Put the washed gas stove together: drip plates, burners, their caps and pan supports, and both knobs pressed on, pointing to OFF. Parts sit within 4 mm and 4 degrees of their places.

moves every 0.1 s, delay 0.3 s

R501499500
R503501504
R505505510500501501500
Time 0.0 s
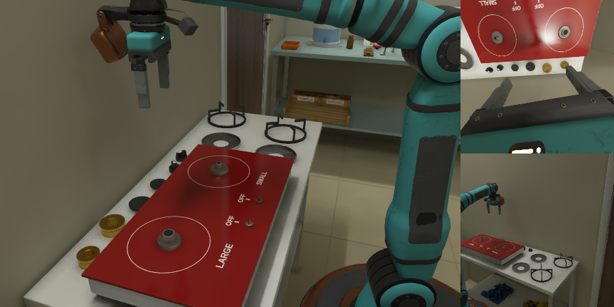C528 R458564431500600500484500401110

R508511521500502502500
R512518533501503503500
R516524544501505504500
R518528551501506506500
R520530555502507507500
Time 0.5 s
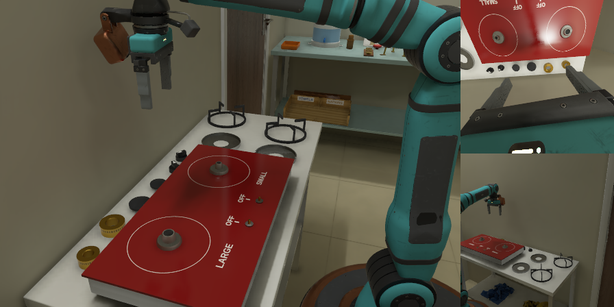C528 R459566434499600500483500401110

R520531557502507507496
R520532557503508507500
R520532558503508507485
R520532558503509508500
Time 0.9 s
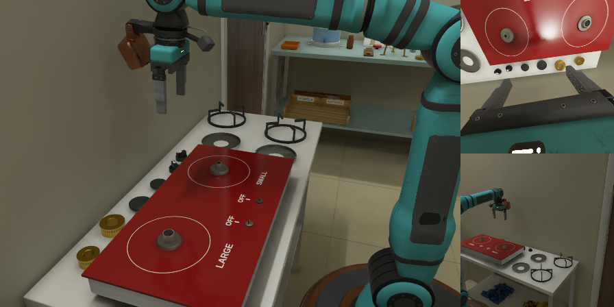C528 R464575450493600501477499403110

R520531558504509508486
R520531558504509508500
R519532558505509508485
R519532558505509508500
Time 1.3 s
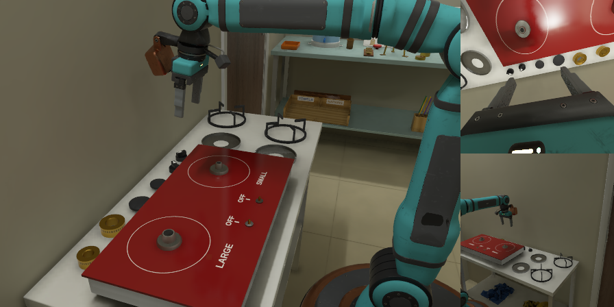C528 R470586469486599504468499405091

R520531558505510508486
R520531558505510508500
R520531558505510508485
R520531558505509508500
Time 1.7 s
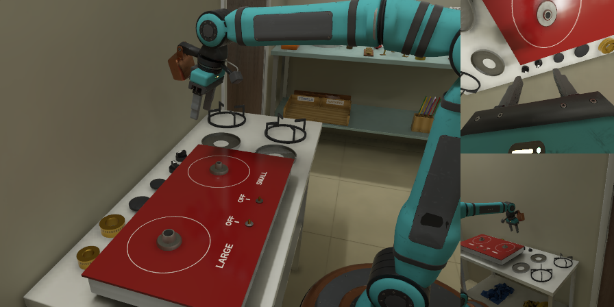C528 R477597489477597510458500409062

R520531558506509508491
R520531559506509507500
R520531559506509507500
R520531559505509506500
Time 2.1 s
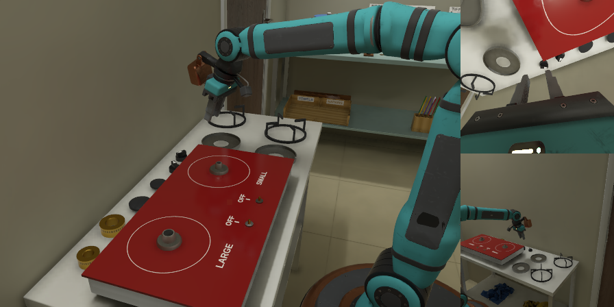C528 R483608509470594518448499415033

R521531558505508506500
R521531557505508505500
R520531556505507505500
R518529551505506504500
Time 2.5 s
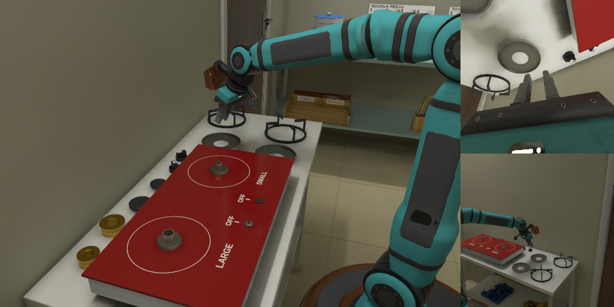C528 R490619529464590526439499420024

R515527544504505503500
R512522532504504502500
R508518521503503502500
R505513511
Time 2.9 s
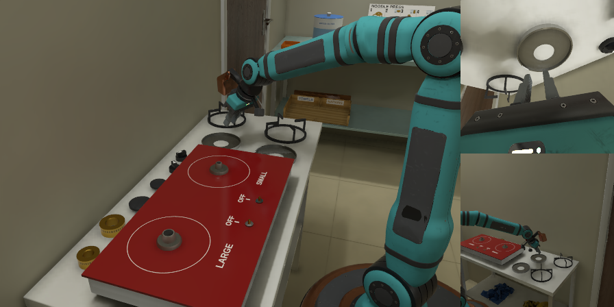C528 R496630548462586534433499426024

R503509505
hold
hold
hold
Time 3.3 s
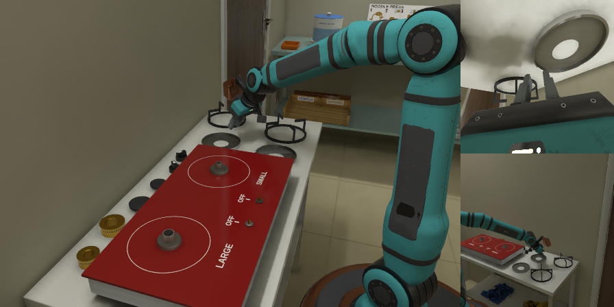C528 R499637557461584538430500428024

hold
hold
hold
R501497498
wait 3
R500500499
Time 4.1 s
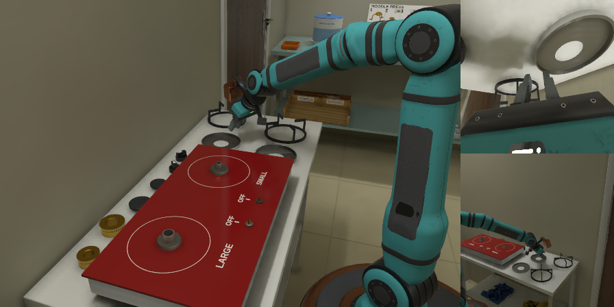C528 R500639558461584538430500428024

R500505499
R500511498
R501515498
R501515498
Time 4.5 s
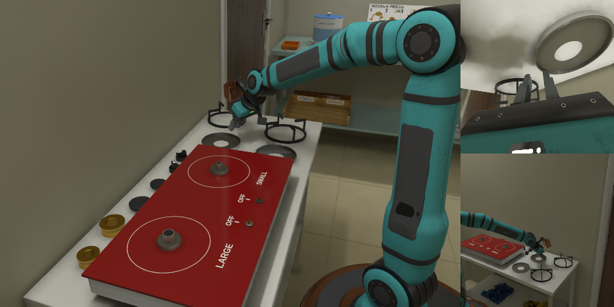C528 R500639557461584538430500428024

R501512498
R500507499
R500503499
hold
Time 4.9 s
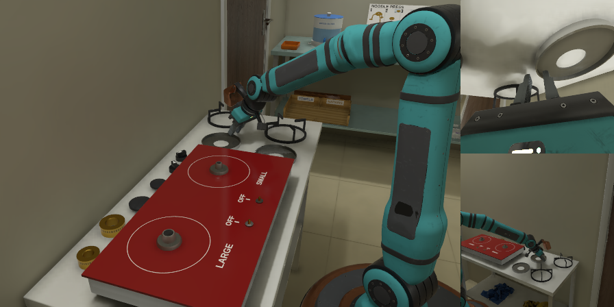C528 R500644557461584538430500428024

hold
R501499499500500500476
hold
hold
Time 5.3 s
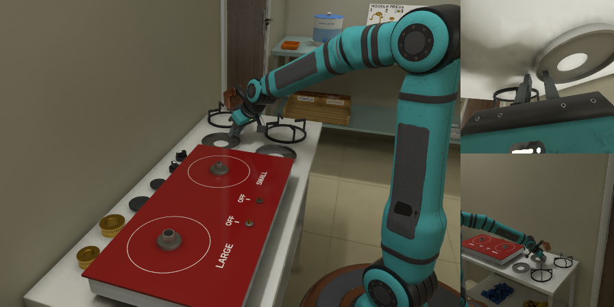C528 R499645557461584538430500428024

hold
hold
hold
R501490499
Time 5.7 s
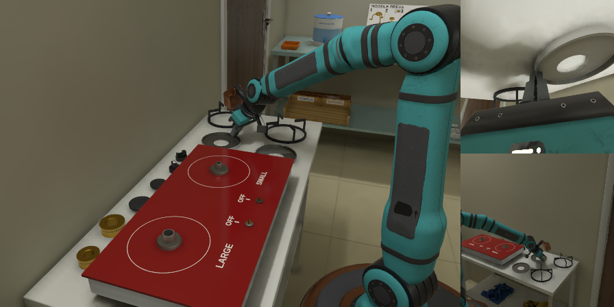C528 R499645557461584538430500428003

R500481498500499500500
R500468494500498500500
R499461488500496500500
R499460480500495500500
R499462474500495501500
R498467467500494501500
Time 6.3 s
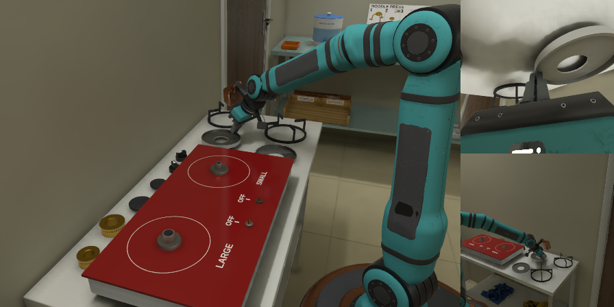C528 R499641557461584538431500428003

R497470460500493501500
R497475452500492500500
R496478445499491500500
R496483437499490500500
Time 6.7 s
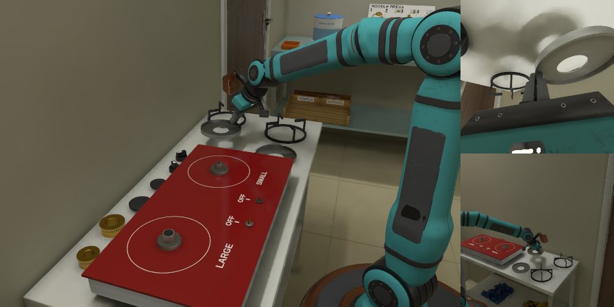C528 R499628549458584536435500424003

R495486432499489500500
R495489428500489500500
R495491426500489500500
R495492426499489501500
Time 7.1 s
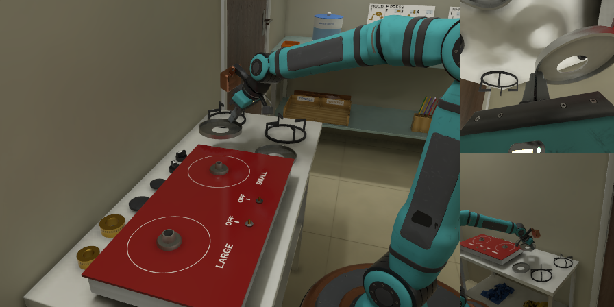C528 R497621532455584531443500418003

R495494427499490501500
R496496435499491501500
R496498444499493500500
R498501458499495500500
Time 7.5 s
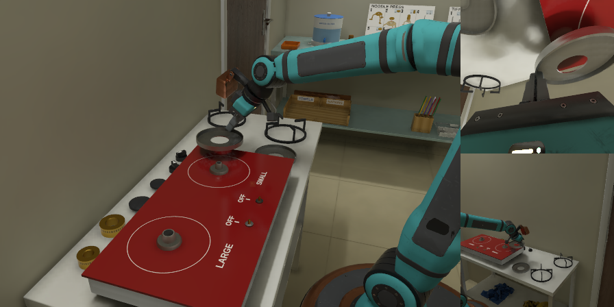C528 R495618507452584526454501411003

R498505470499497500500
R500506483
R500506492
hold
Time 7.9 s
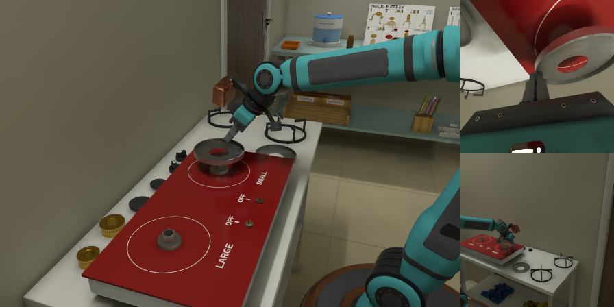C528 R494617488450584521462500408003

hold
hold
hold
hold
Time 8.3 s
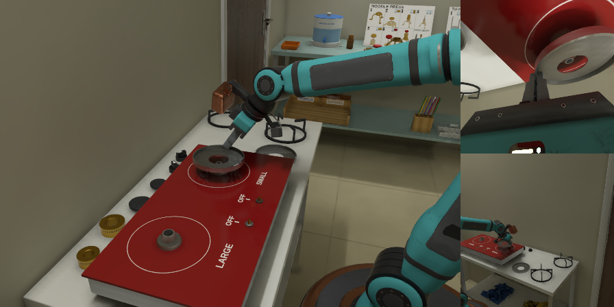C528 R494619483449584520463500407003

hold
R501499501
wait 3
R501504499501500500500
R501510499502500499500
R501514500
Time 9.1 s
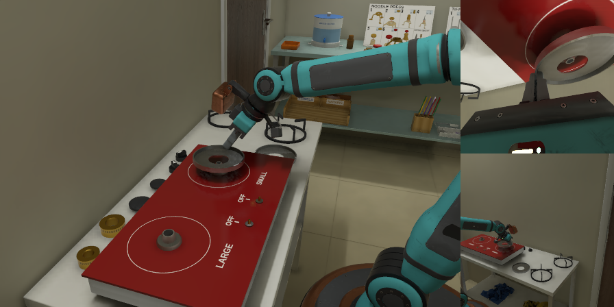C528 R494620484449584520463500407003

R501514500
R501512500
R501510499
R501507499
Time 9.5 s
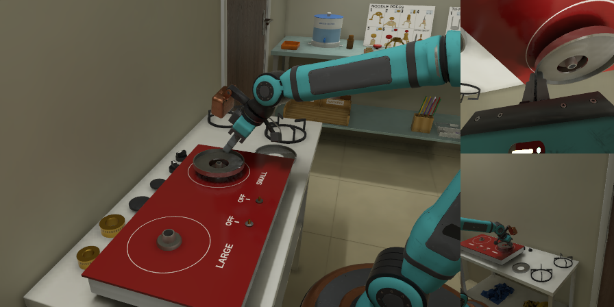C528 R494623484450584522463502407003

R501505499
hold
R501501500
hold
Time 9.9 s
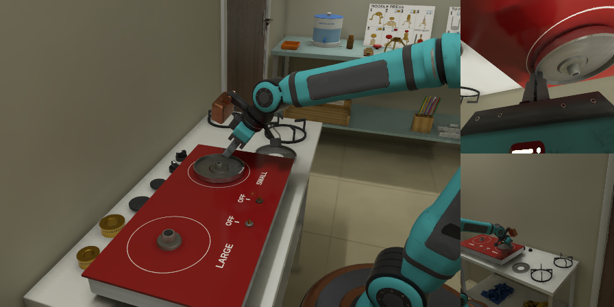C528 R494627484450584522463502407003

hold
R501499500500500500500
hold
hold
hold
R501499499500500500518
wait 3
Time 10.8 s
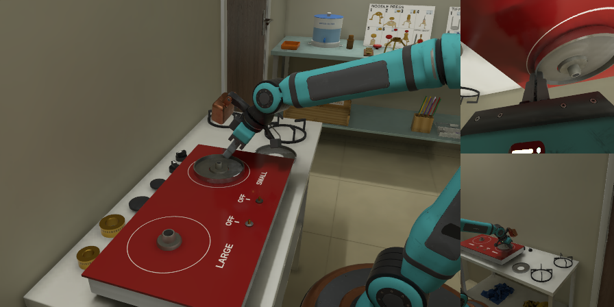C528 R494627484450584522463502407003

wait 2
R500492500
R501486501
R506483505500501500500
R513485511500503500500
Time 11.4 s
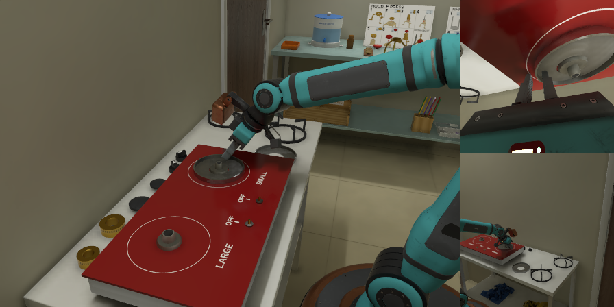C528 R494627483450584522463502407021

R525492522500506500500
R536499532500509500500
R545507540499511499500
R550511544499513499503
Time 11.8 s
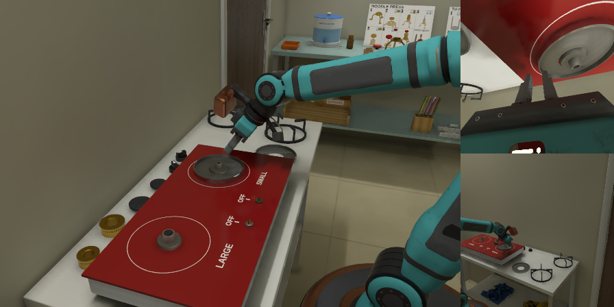C528 R496622486451584523461502408021

R552514547499515499500
R554515547499516499500
R554515547500517499500
R554515547500517499500
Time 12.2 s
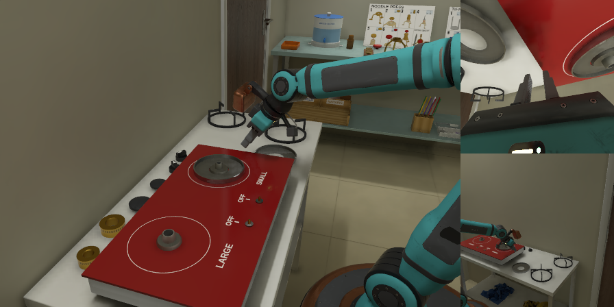C528 R510624499454584527450501413024

R553514547500516499500
R552515546499515499500
R547515540499512499500
R540515534500510499500
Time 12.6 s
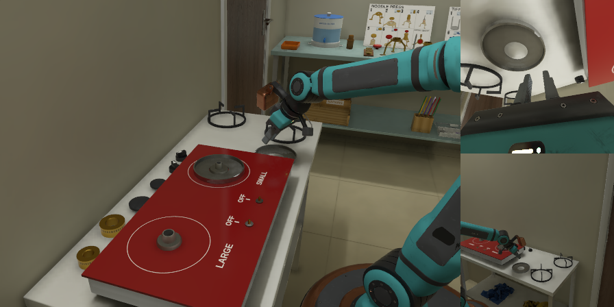C528 R528630515460585535435500424024

R529514524500507499500
R519512516500505499500
R510510508
R505507503
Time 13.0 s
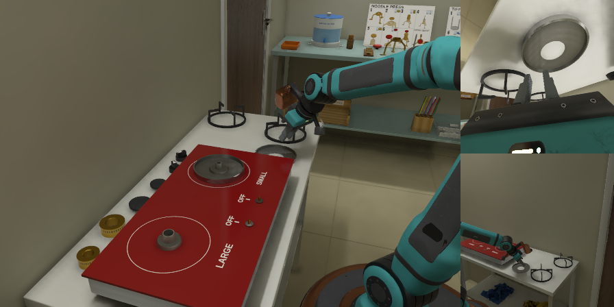C528 R543635528465586538425499434024

hold
hold
hold
R501505500
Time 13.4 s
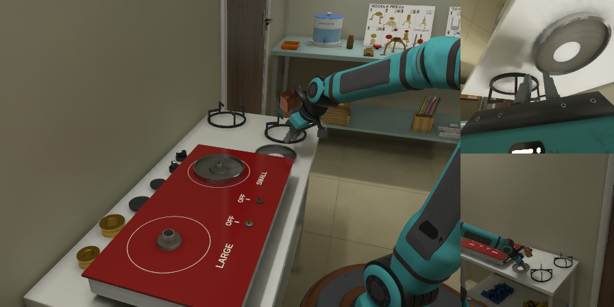C528 R546639531467586539423500436024

R501512500
R501517500
R501517499
R501513499
R501509499
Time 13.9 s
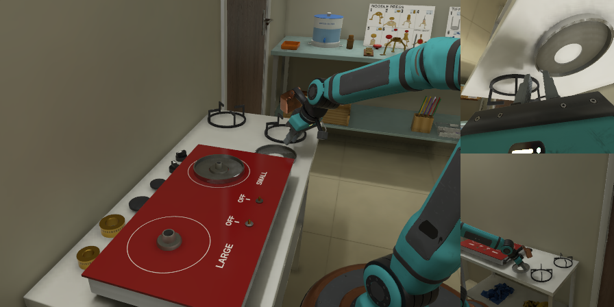C528 R546640532467586540423500436024

hold
hold
hold
R500499500501500500477
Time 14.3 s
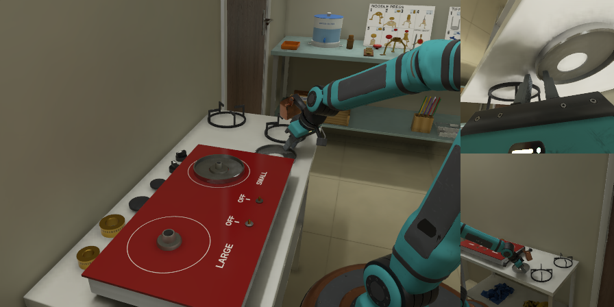C528 R546645531467586539423500436024

hold
hold
hold
hold
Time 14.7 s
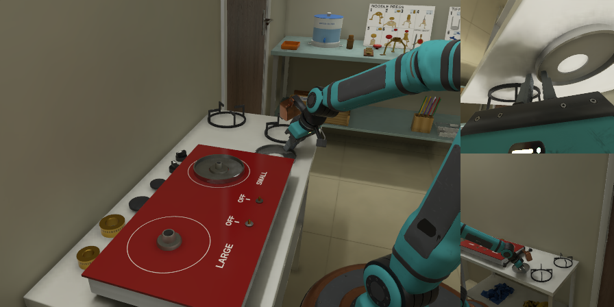C528 R546646532467586540423500436007

hold
R501492499
R500483498
R499473496
R496468493
R493466488
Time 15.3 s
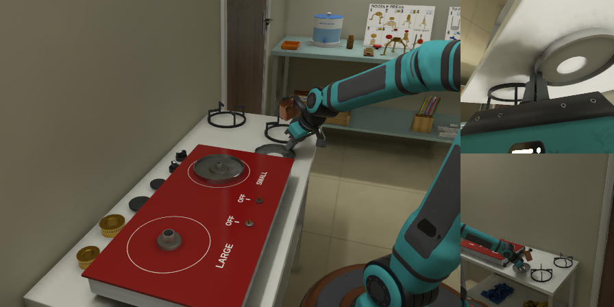C528 R546646532468586540423501436002

R489466483
R486469479
R483472475
R480475471499500501500
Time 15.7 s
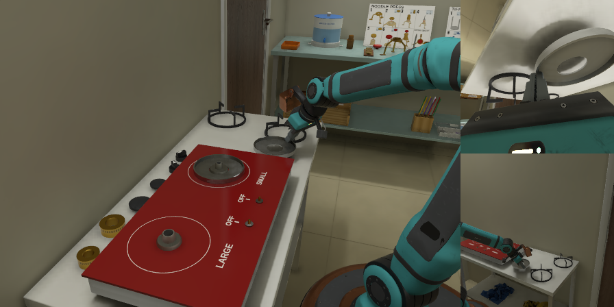C528 R545636530468586540423501436002

R476476466
R472478460499499501500
R468481454500497501500
R466484451500494501500
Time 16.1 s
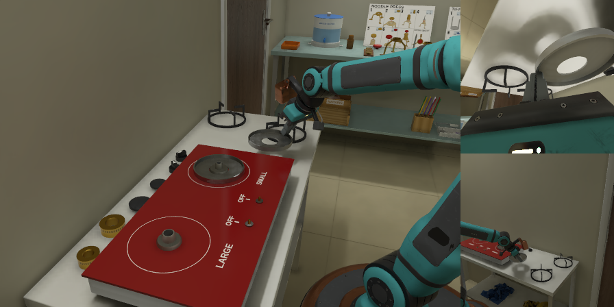C528 R539627522468586540423501437002

R464487449500491501500
R463489448499488500500
R462491446499485500500
R460494444499483500500
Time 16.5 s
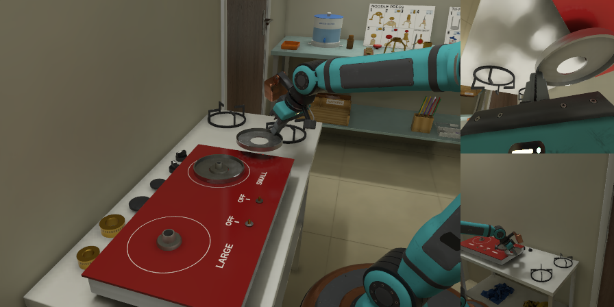C528 R529620508467586540424501435002

R459495442499482501500
R459497442499481501500
R459498441499480501500
R459499441499479501500
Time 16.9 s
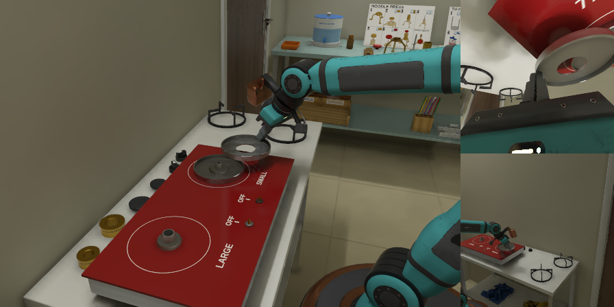C528 R516617490462586534435501424002

R458499441499479501500
R459499441499479500500
R458500440499479500500
R459500440499479500500
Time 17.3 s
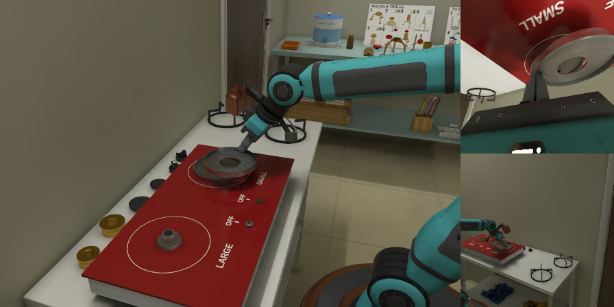C528 R502617470455586525453501412002

R459500440499479501500
R459499441499480501500
R460499441499481501500
R460500442499483500500
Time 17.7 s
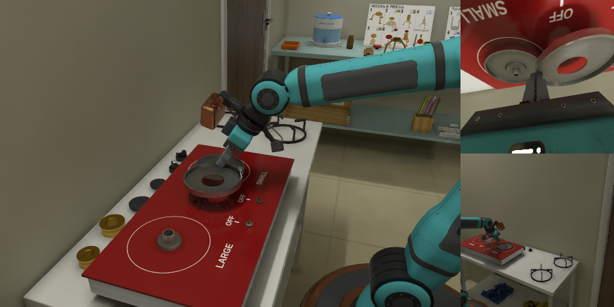C528 R488617450451586514475501403002

R462500444499484500500
R466502450499487500500
R471503458499489501500
R479506469500493501500
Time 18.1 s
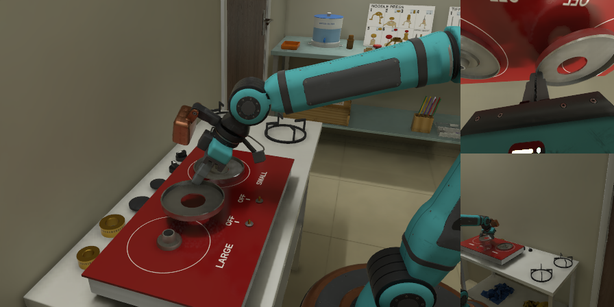C528 R475616431449586503497501400002

R486507480500495501500
R493507489
R498505495
R500503498499499500500
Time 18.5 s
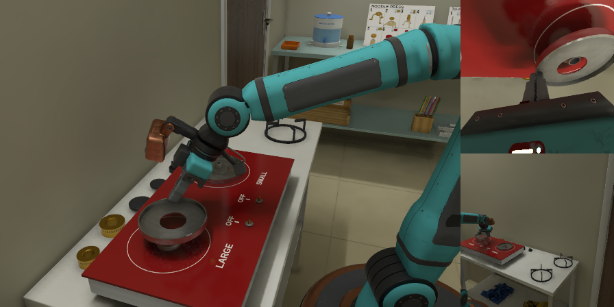C528 R464618415449586496510501401002

hold
hold
hold
hold
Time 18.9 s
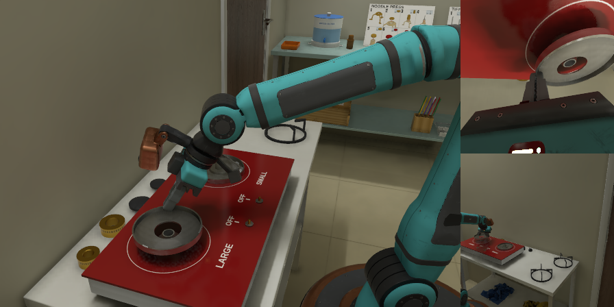C528 R462620413449586495513501401002

R501504501
R501509501
R501513500
R501513500
R501512500
